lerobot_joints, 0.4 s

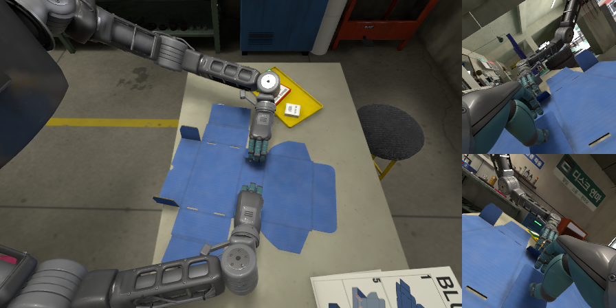R joints 44 11 -39 58 95 -70 -79, 584 27 52, -2 46 -89, -5 89 46, 29, tips 15 26 124, 21 69 125, 4 69 125, -12 70 121. L joints 35 33 -29 69 105 -77 -83, 571 184 50, 3 -45 -89, -7 89 -45, 29, tips 15 -25 124, 21 -69 126, 4 -70 125, -12 -70 122. Torso joints 319. Base. Camera 603 -173 667, -15 48 -87, 97 26 -2
{"right_j1.pos": 44.2, "right_j2.pos": 10.8, "right_j3.pos": -39.2, "right_j4.pos": 58.2, "right_j5.pos": 95.1, "right_j6.pos": -70.1, "right_j7.pos": -79.1, "right_grip.pos": 30, "right_thumb_x.pos": 15.3, "right_thumb_y.pos": 25.5, "right_thumb_z.pos": 123.5, "right_index_x.pos": 21.0, "right_index_y.pos": 69.0, "right_index_z.pos": 125.2, "right_middle_x.pos": 4.0, "right_middle_y.pos": 69.0, "right_middle_z.pos": 124.9, "right_ring_x.pos": -12.5, "right_ring_y.pos": 70.1, "right_ring_z.pos": 121.2, "left_j1.pos": 34.8, "left_j2.pos": 32.7, "left_j3.pos": -29.3, "left_j4.pos": 68.5, "left_j5.pos": 104.7, "left_j6.pos": -76.8, "left_j7.pos": -82.8, "left_grip.pos": 30, "left_thumb_x.pos": 15.3, "left_thumb_y.pos": -25.3, "left_thumb_z.pos": 124.5, "left_index_x.pos": 20.9, "left_index_y.pos": -69.5, "left_index_z.pos": 125.6, "left_middle_x.pos": 4.1, "left_middle_y.pos": -69.5, "left_middle_z.pos": 125.0, "left_ring_x.pos": -12.4, "left_ring_y.pos": -69.8, "left_ring_z.pos": 121.8, "t1.pos": 319.2, "forward.pos": 0.0, "left.pos": 0.0, "turn_left.pos": 0.0}

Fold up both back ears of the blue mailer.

{"right_j1.pos": 43.8, "right_j2.pos": 8.6, "right_j3.pos": -39.5, "right_j4.pos": 54.6, "right_j5.pos": 94.6, "right_j6.pos": -68.8, "right_j7.pos": -81.9, "right_grip.pos": 31, "right_thumb_x.pos": 15.6, "right_thumb_y.pos": 24.5, "right_thumb_z.pos": 123.7, "right_index_x.pos": 21.0, "right_index_y.pos": 68.5, "right_index_z.pos": 125.5, "right_middle_x.pos": 4.1, "right_middle_y.pos": 69.2, "right_middle_z.pos": 124.5, "right_ring_x.pos": -12.4, "right_ring_y.pos": 70.1, "right_ring_z.pos": 121.2, "left_j1.pos": 34.4, "left_j2.pos": 30.6, "left_j3.pos": -30.0, "left_j4.pos": 66.3, "left_j5.pos": 103.8, "left_j6.pos": -75.5, "left_j7.pos": -84.8, "left_grip.pos": 31, "left_thumb_x.pos": 15.1, "left_thumb_y.pos": -23.9, "left_thumb_z.pos": 124.6, "left_index_x.pos": 20.9, "left_index_y.pos": -68.8, "left_index_z.pos": 125.7, "left_middle_x.pos": 4.1, "left_middle_y.pos": -68.8, "left_middle_z.pos": 125.4, "left_ring_x.pos": -12.4, "left_ring_y.pos": -70.1, "left_ring_z.pos": 121.7, "t1.pos": 319.1, "forward.pos": 0.0, "left.pos": 0.0, "turn_left.pos": 0.0}
